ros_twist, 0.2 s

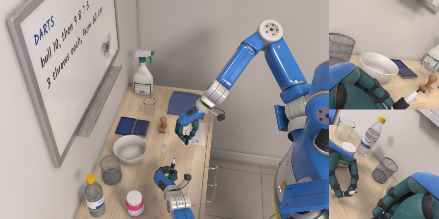R 497 -121 187, -3 8 -100, 94 35 0, 7, tips 16 35 124, 24 58 125, 6 57 125. L 536 -21 86, -19 -87 -46, -98 18 5, 11, tips 15 -33 124, 22 -58 125, 4 -60 125. Base. Camera 394 779 1149, 16 -72 -67, -97 -23 2

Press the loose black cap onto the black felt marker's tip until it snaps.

right_twist: {linear: {x: 0.051, y: 0.201, z: 0.006}, angular: {x: 0.13, y: 0.03, z: 0.00}}
right_gripper: {position: 0.000}
right_thumb: {thumb_x: 0.000, thumb_y: 0.000, thumb_z: 0.000}
right_index: {index_x: 0.000, index_y: 0.000, index_z: 0.000}
right_middle: {middle_x: 0.000, middle_y: 0.000, middle_z: 0.000}
left_twist: {linear: {x: -0.037, y: 0.046, z: -0.009}, angular: {x: -0.67, y: 0.14, z: 0.02}}
left_gripper: {position: 0.000}
left_thumb: {thumb_x: 0.000, thumb_y: 0.000, thumb_z: 0.000}
left_index: {index_x: 0.000, index_y: 0.000, index_z: 0.000}
left_middle: {middle_x: 0.000, middle_y: 0.000, middle_z: 0.000}
cmd_vel: {linear: {x: 0.000, y: 0.000}, angular: {z: 0.00}}
